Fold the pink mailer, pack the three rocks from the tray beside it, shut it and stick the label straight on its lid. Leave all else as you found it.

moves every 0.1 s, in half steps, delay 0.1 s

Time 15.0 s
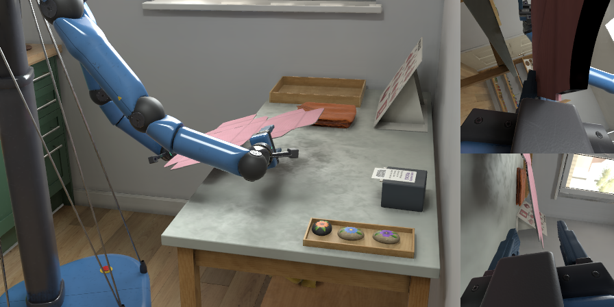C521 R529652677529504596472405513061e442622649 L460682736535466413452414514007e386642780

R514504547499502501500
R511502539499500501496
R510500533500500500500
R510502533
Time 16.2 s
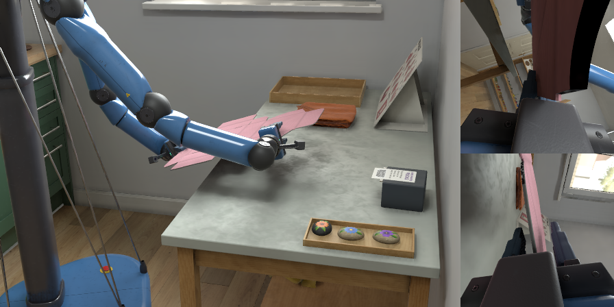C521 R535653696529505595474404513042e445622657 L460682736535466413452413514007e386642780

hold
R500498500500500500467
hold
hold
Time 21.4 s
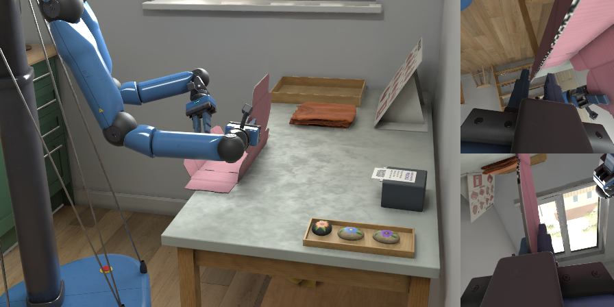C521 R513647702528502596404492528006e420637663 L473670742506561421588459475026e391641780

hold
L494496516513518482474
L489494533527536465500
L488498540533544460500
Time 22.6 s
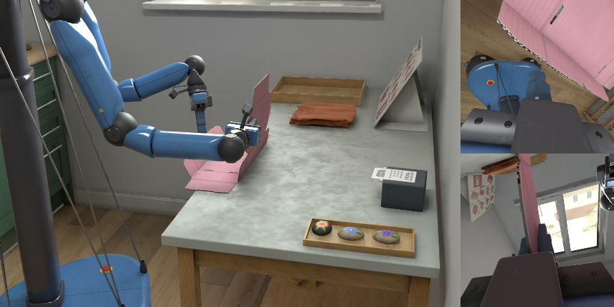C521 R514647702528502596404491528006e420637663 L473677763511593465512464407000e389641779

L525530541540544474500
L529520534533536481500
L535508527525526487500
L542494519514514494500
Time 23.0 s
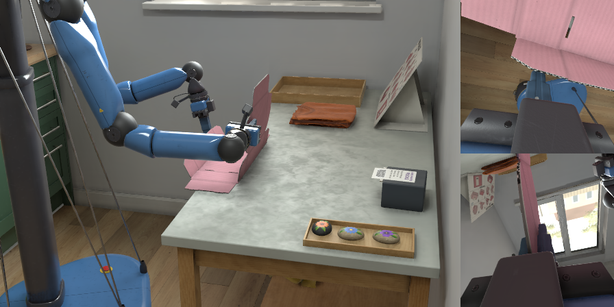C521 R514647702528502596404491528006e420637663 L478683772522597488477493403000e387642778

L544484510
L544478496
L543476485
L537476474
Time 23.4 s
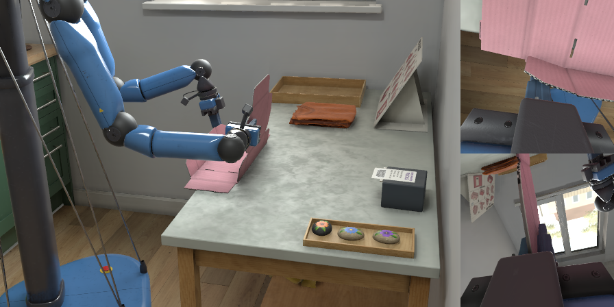C521 R514647702528502596404491528006e420637663 L488681774524597492471500404000e395640778

L531480466
L522482458
L513486453
L506490452
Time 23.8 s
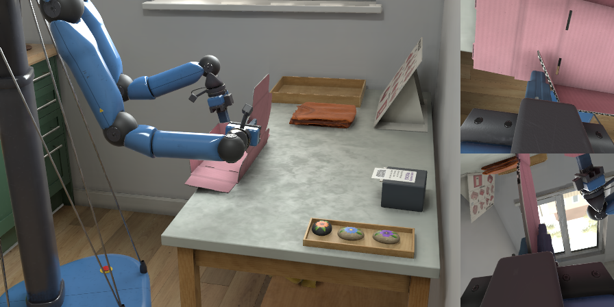C521 R514647702528502596404491528006e420637663 L494676766524597493471500404000e403638776

L498494455
L491498459
L487502467
L491502481
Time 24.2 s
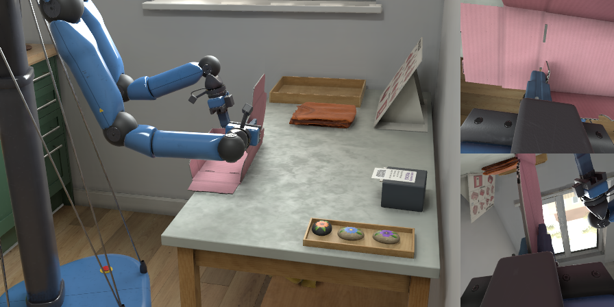C521 R514647702528502596404492528006e420637663 L494675756524597493471500404000e403637773

R499504501496500502500
hold
hold
hold
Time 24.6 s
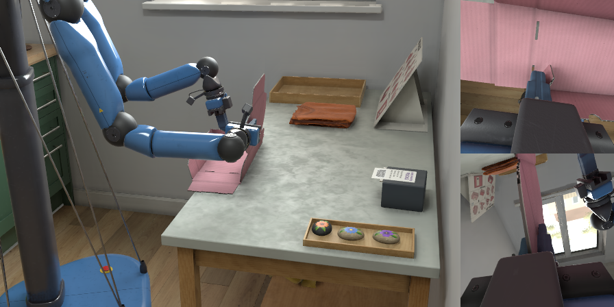C521 R514647702528502596404492528006e420637663 L493675754524597492471500404000e403637772

hold
L489504488
L481502480500500497500
L489478488498500490500
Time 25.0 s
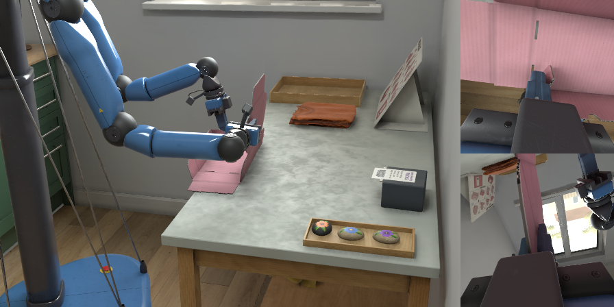C521 R514647702528502596404492528006e420637663 L492675753524597492471500404000e402638772

L504450501495500482500
L510436509493502478500
L513436512490506478500
L526460513487524488500
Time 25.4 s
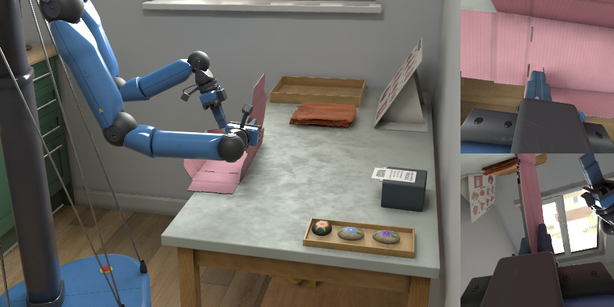C521 R513647702528503596404492528006e420637663 L492666752536593489470500405000e397639773

L546490517484544497500
L571508529484550497500
L591516539484546491500
L601518543484542482500
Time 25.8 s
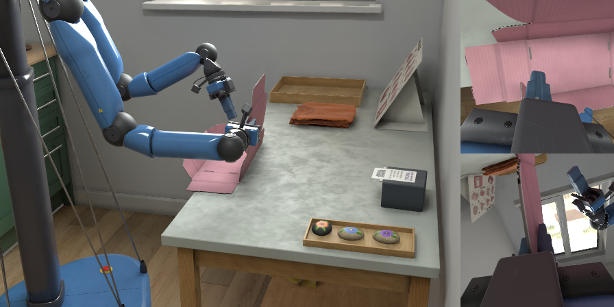C521 R513647702528503596404491528006e420637664 L502662756535588469445492417000e406636777

L601518543485538475500
L597520536483530471500
L592522524483524468500
R501502501 L572528503487516475500
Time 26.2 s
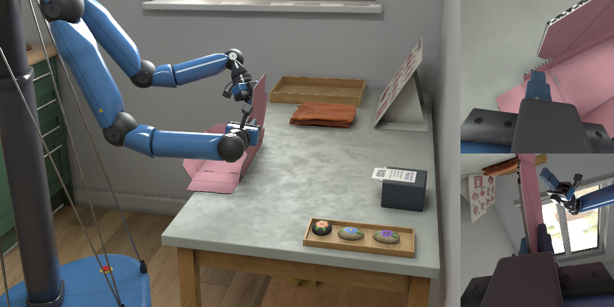C521 R513647702528503596404491528006e420637664 L524666765537576447422494437000e424626785

L550536480492510485500
L531540469
L515536468
L489524488503492503500
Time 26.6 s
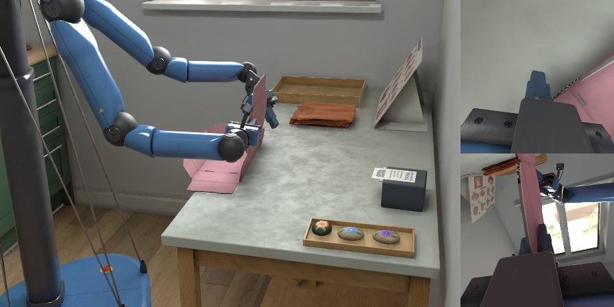C521 R514647702528503596404491528006e420637664 L536673762540567438416500445000e435616787

L462510509504484504500
L444502511507476507500
L436498502509470508500
L434502484510468509500
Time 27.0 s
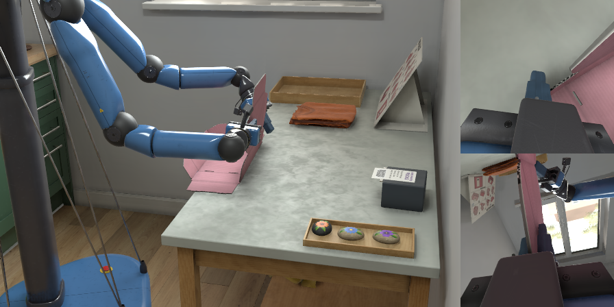C521 R514647702528503596404491528006e420637663 L530676763545571445423500436000e425626785

L438506471512466514500
L448508459512464519500
L458510451514466521500
L472512450512474519500
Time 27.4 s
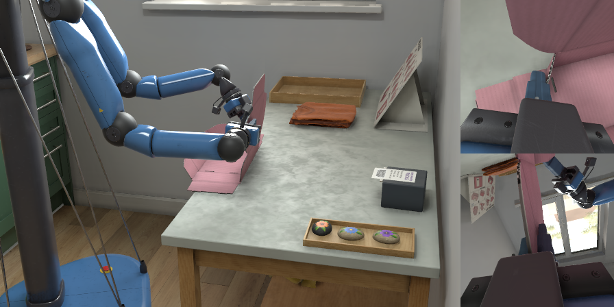C521 R513647702528503596404491528006e420637663 L516676758550579465442500418000e408635778

L485512454508480518500
L494508459507484517500
L499506462508486515500
L508504464505488512500
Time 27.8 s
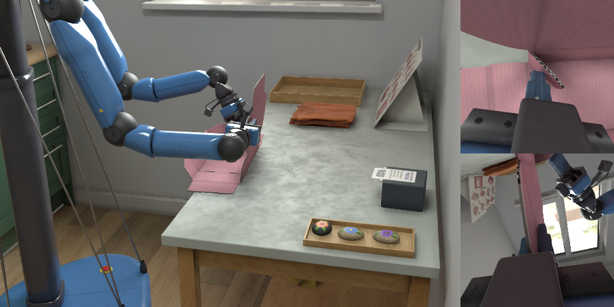C521 R514647702528503596404491528006e420637663 L512678748543588479457500410000e408635772

L514502467502490510500
L508482485502496504500
L497458506499502499514
L491442519493502496507
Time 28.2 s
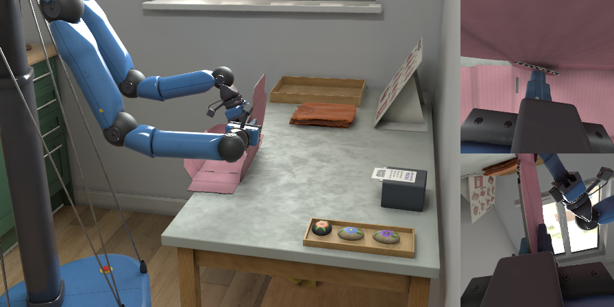C521 R514647701528503596404491528006e420637663 L514677742538591485464500407000e414632768

L488438522486498495516
L487450526470486494500
L486468533455472497525
L483486549449464500500
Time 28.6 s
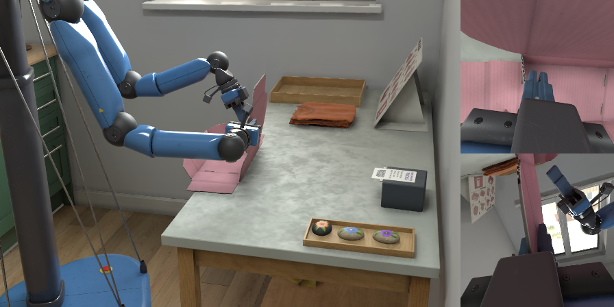C521 R514647702528503596404491528006e420637663 L512665747543587475467489406004e410634772

L478496561449460500535
L475506566452458500500
L474514571453456498519
L471524571455456499500
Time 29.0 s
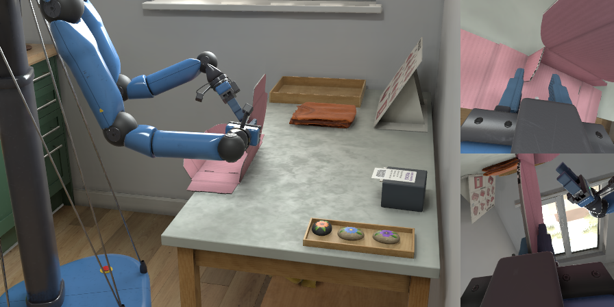C521 R514647702528503596404491528006e420637663 L507663759553574458496453412041e398639779

L467532570456456501512
L460548569458456502500
L452564565461456505511
L453576555466456505500
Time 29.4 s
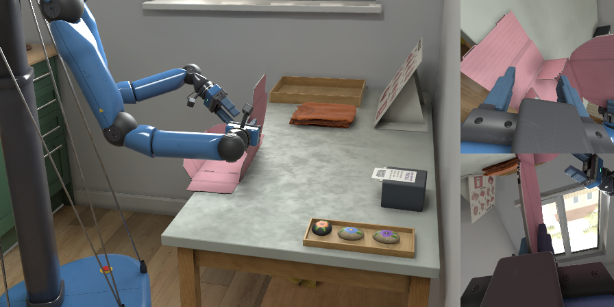C521 R514647702528503596404491528006e420637663 L499671775567559456523427436066e383642781

L454584548471458506509
L457590542475460507500
L461590537479462508506
L465578530482468508500
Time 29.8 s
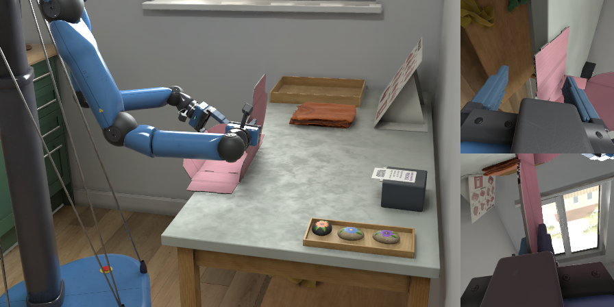C521 R514647702528503596404491528006e420637664 L489689786577553466543416466086e371643777

L471558523488476508500
L485532514493486505500
hold
L499502501
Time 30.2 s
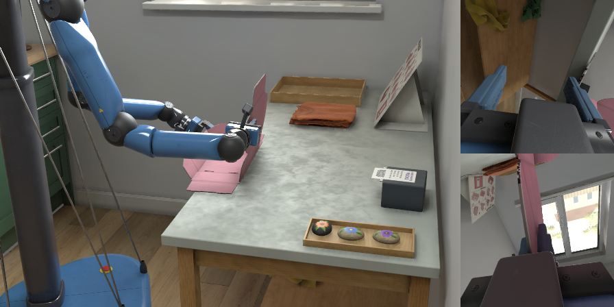C521 R514647702528503596404491528006e420637663 L484702792580554475552416484092e368643776

hold
L499500499
L487498494500496500500
L473500489500490500500
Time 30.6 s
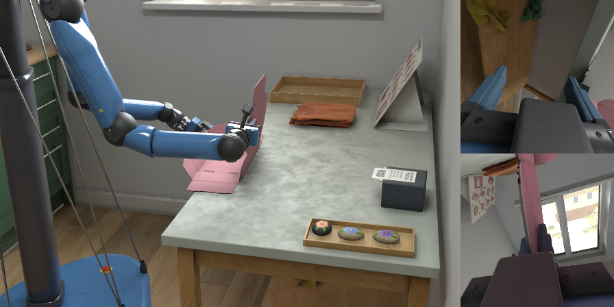C521 R514648702528503596404491528006e420637663 L483702792580554475552416485092e368643776

L491506486
L522510488500496500500
L542508489
L546502491
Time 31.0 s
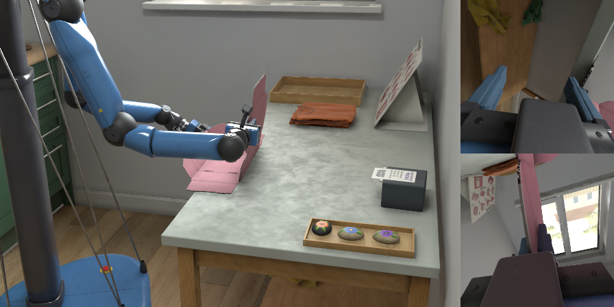C521 R513647702528503596404491528006e420637664 L483704789581554479553416487092e365643775

L537484498501500501500
L524468503
L514458505502500504500
L509454502500500506500
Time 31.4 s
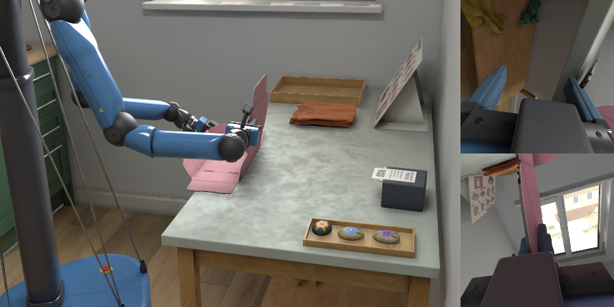C521 R514648702528503596404491528006e420637664 L491699788581555480554417487092e370643777

R500502500 L503446497500500506500
L497440492502500507500
R500502500497502500500 L492442482503500508500
R500502500497504500500 L487444472503500508500
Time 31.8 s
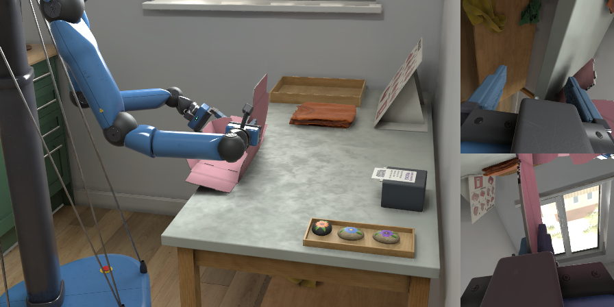C521 R514648702528503596404491528006e420637664 L491687787578560481558420486092e369643777

R500502500497504500500 L487446467500502508500
R500502500497506500500 L487450464500502508500
R500502500497506500500 L488458457
R500500500497504500500 L485466448
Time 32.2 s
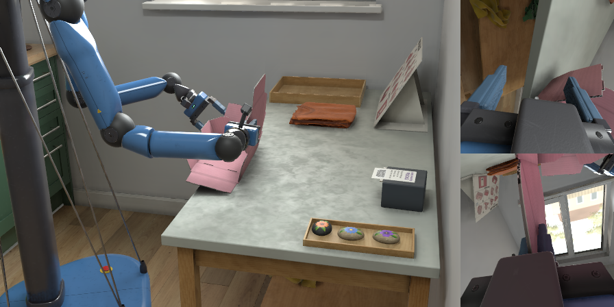C521 R514648702531503595406491531006e418637664 L488676780573565482563424484092e366643777

R501500499497506500500 L483472444500500500500
L481476443
R500500500499504499500 L484482443
L487490448500502500500
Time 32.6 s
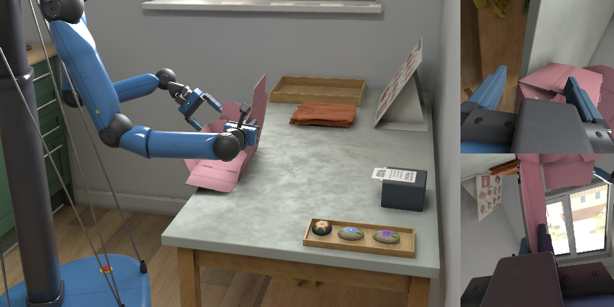C521 R514648701534504594406491534007e417638664 L484670768573566482564425484092e362642777

R501502501 L493496469
L497498489
hold
hold
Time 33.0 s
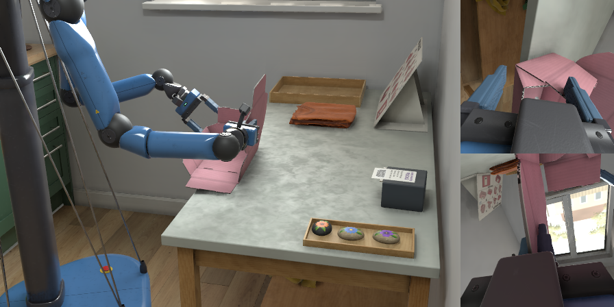C521 R514648701534504594406491534007e417638664 L482669762573566482564425484092e360642779

hold
L493500481500500503500
R499502501 L488500462500500503465
R488500505497496492500 L494496465500502503500
R474500508495492482500 L504494477502502504460
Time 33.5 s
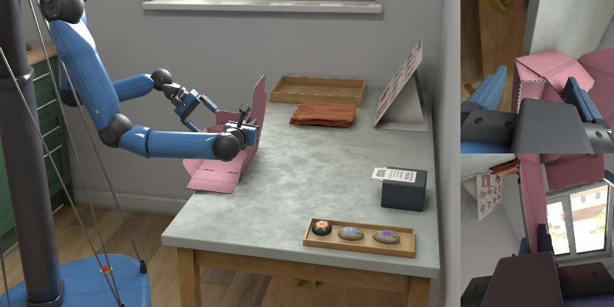C521 R514648701534504594406491534007e416638664 L481669758572567482565426484092e360642779

R467500510495490479500 L511494485502502504460
R468500509496488480500 L509498487500502503469
R478500507 L512498487498500496500
R492500503500496497500 L513498485497500489500
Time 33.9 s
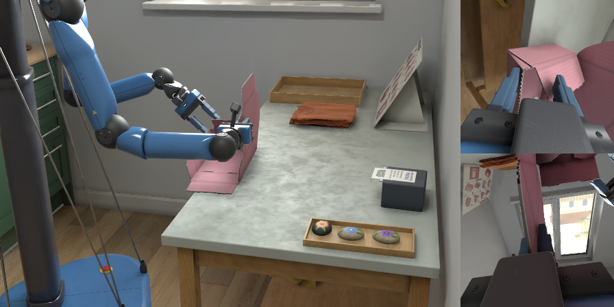C521 R508647703527502596404506527006e414639665 L482668754571569482567427484047e364643779

L513500485496502483500
L514502488496502480500
L508502491
L501502496498500496500
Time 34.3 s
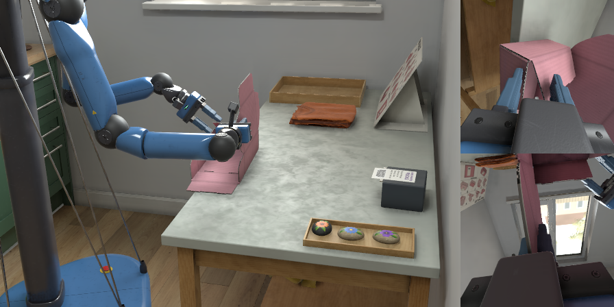C521 R507647703526503597404508526006e414639665 L485667752578559481558420486045e362642780

hold
hold
L502512489505500521487
L502524480509500543500
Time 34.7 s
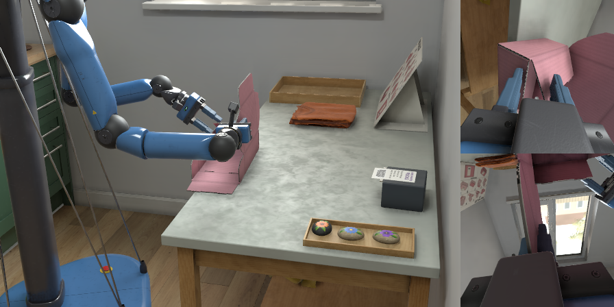C521 R507647703526502597404508526006e414639665 L485668751579558480556418486045e361642780

R500502503 L499530480513502552500
L498532485515504549514
L496524496520518534516
L495520506524534521533
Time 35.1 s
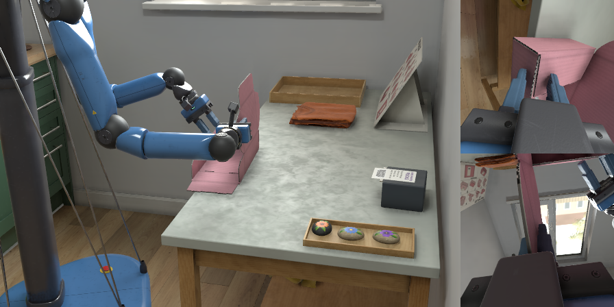C521 R507647703526502597404508526006e414639665 L485673747555582487579443479033e377643776

L496516513526540513500
L498510517526544507537
L502508518523546504500
L504506517523546504540
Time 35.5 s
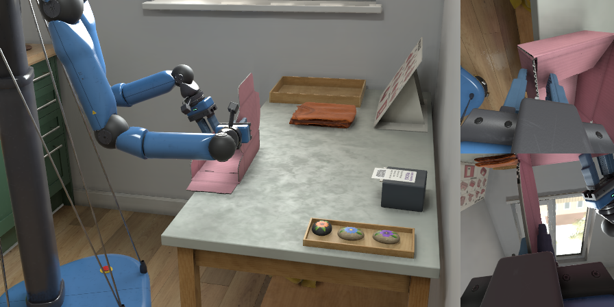C521 R506647703526502597404508526006e414639665 L484676749543589489574458447033e384642775

L508502515523546502500
L512500514521546500500
L513498512521546500500
L513496509521546500500
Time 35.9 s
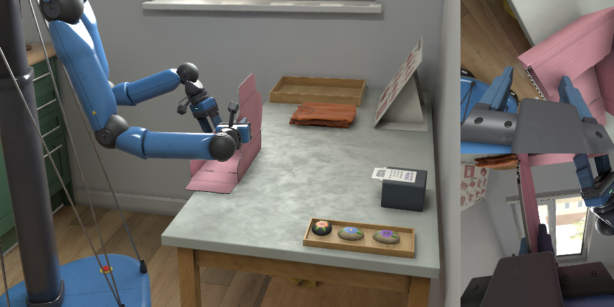C521 R506647703526503597404508526006e414639665 L486676753539592490549470418073e387642774

L516494506520546499500
L519494506521546498500
L521494503520546496500
L523494499518546495500
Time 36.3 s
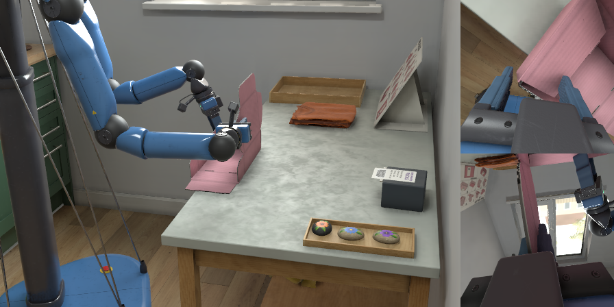C521 R507647703526503597404508526006e414639665 L489675754536593491516484403073e392641774

L524496497518546495500
L531494496517542493500
R500500500501494499500 L539496492511526491500
R499500501501490499500 L549498488504510487500
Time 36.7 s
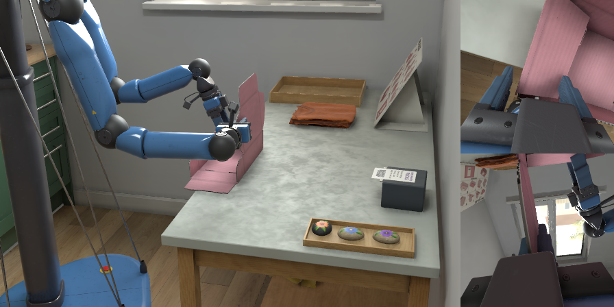C521 R506647703526503597404508526006e414639665 L495674753537592491481497402073e397639773

R497500500503488500500 L552500487498502482500
R497500500503486500500 L553500489495500476500
R497500500501484499500 L553500489493500472500
R497500500500484500500 L549500488494500471500
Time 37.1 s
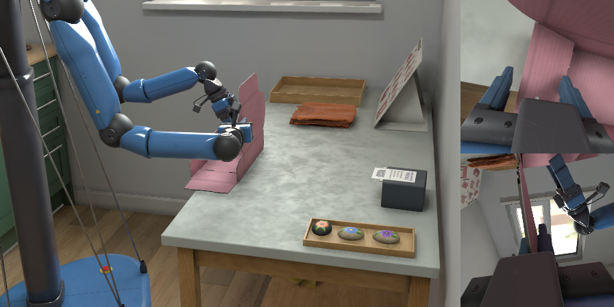C521 R506647703519502598402508519007e418638664 L506673751548587488476500403073e400638772

R497500500 L529502494496498480500
R497500500503494500500 L510502498
hold
L500500500
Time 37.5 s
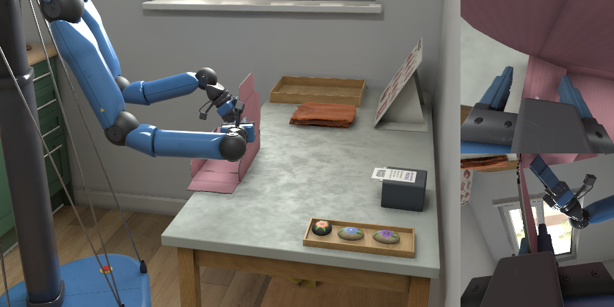C521 R506647704513503599401508513007e421636663 L512673749560579485477500403073e400638772

L500504500500500500463
R499500499501502501500 L503518500
R500500500501506501500 L504532501500502500500
R501500499503508500500 L503538506
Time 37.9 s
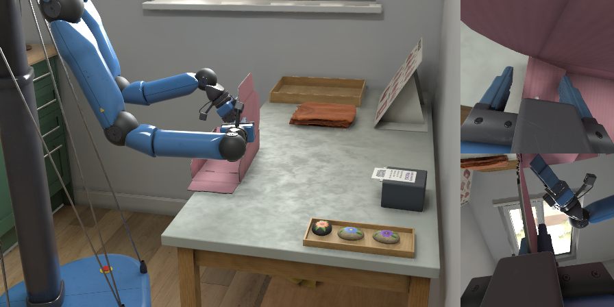C521 R506647704514503599401508514007e420637664 L512675749560579485476499403067e400638772

R501500499503508500520 L502536513503500500469
L502522513
L501512511
hold
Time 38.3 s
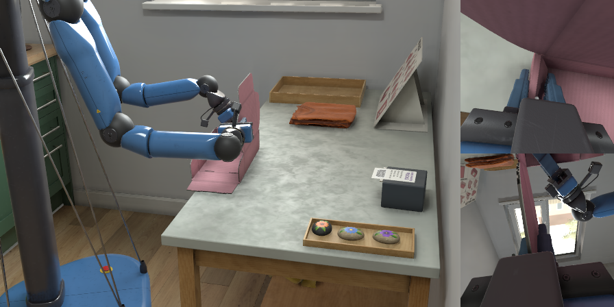C521 R506647704519503598402508519006e418638664 L513680750560578484475499403027e400638773

L500512508503500503490
L500512506504498501490
L500512506504498501490
L500512506504498501490
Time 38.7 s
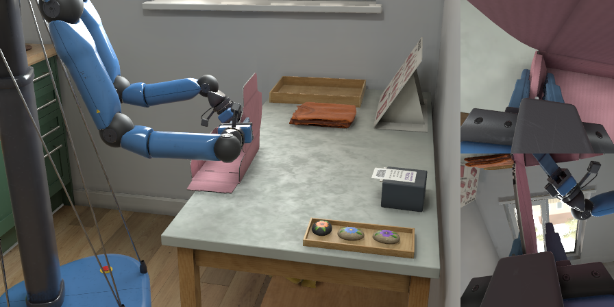C521 R506647703519502598402508519027e418638664 L513680751560578483475498403024e400638773

R501502496 L500512506506498500490
R497502476 L500512506507498501490
R492500452 L499512504507498501490
R489498431
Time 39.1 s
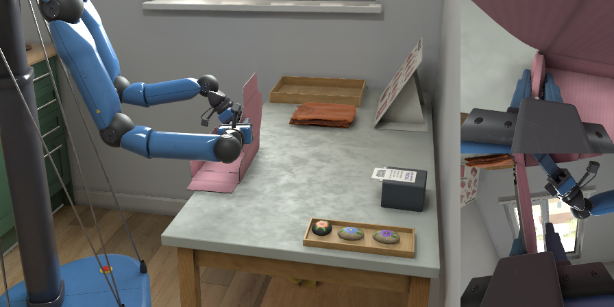C521 R505647701519502598402508518027e418638663 L513680751560578482475497403021e400638774

R487498421
R488498430
R492500447
R497500473
